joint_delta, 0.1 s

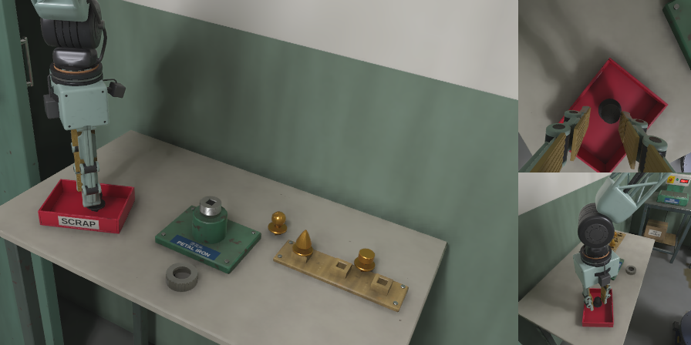R joints -29 52 90 0 39 -114, 784 423 59, 0 0 -100, -59 -81 0, 48. Torso joints 162. Camera 74 -277 713, 77 35 -53, 46 -88 8

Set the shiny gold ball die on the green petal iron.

hold
